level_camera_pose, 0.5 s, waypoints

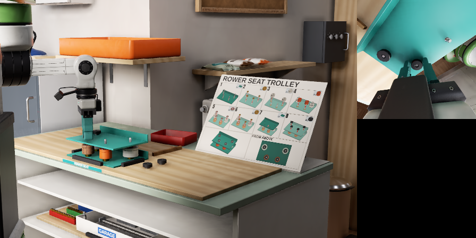R -299 360 1747, 0 100 0, 28 0 -96, 35. Base. Camera 449, 0 17 98, 100 0 0
R425590687500600500528500404035 B500500500

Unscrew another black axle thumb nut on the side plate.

R425590687500600500424500435035
